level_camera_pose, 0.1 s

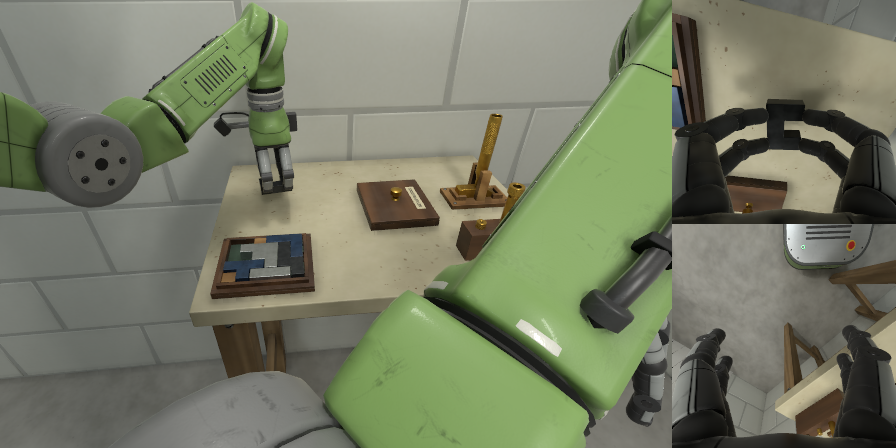R 195 276 203, 0 100 0, -76 0 65, 126, tips 18 -74 147, 18 74 147, -18 74 147, -18 -74 147. L -116 334 604, 0 100 1, -28 -1 96, 33, tips 18 25 130, 18 -23 130, -18 -24 130, -18 24 131. Base. Camera 383, 0 58 81, 100 0 0
R549569301500600500424500565126t500500500i500500500m500500500r500500500 L471584401500600501472499596033t500500500i500500500m500500500r500500500 B500500500

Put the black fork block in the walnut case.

L473583395500600500499500600018t500494498i500509496m500509496r500490496
